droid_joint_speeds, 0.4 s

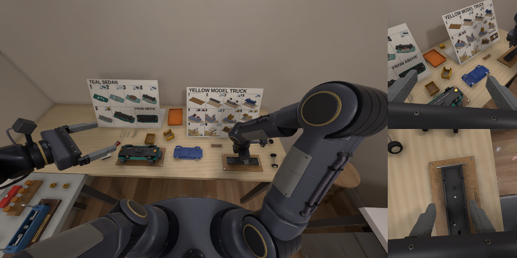R joints -18 31 -14 122 -53 47 143, 378 -257 861, 1 -38 -92, -100 5 -3, 52. L joints 51 -27 -7 123 50 82 60, 291 305 1144, 71 -55 -44, -66 -74 -13, 110. Torso joints 489. Base. Camera 47 3 1497, 63 2 -78, 3 -100 0

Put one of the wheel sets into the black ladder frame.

[0.60, -0.40, -0.09, -0.19, 0.47, -0.57, -0.15, 0.15, 0.00, 0.00, 0.00, 0.00, 0.00, 0.00, 0.00, 0.00, 0.000, 0.000, 0.000, 0.000]
